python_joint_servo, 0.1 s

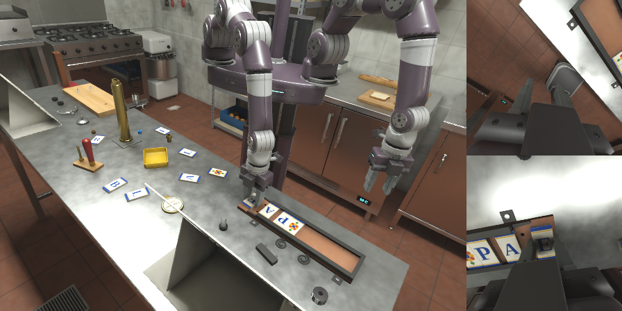R joints -41 62 31 67 1 21 60, 380 90 27, -1 -1 -100, -34 -94 1, 36. L joints 45 23 51 87 -1 19 -30, 302 434 143, -1 0 -100, 25 -97 0, 43. Torso joints 915. Base. Camera 1039 241 639, -79 -27 -55, -37 93 6
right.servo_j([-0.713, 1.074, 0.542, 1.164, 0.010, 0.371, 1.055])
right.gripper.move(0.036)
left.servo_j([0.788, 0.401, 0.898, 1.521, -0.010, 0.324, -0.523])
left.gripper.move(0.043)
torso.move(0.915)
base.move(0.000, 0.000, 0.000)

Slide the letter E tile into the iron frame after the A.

right.servo_j([-0.714, 1.076, 0.544, 1.164, 0.006, 0.364, 1.059])
right.gripper.move(0.051)
left.servo_j([0.787, 0.402, 0.897, 1.521, -0.010, 0.324, -0.523])
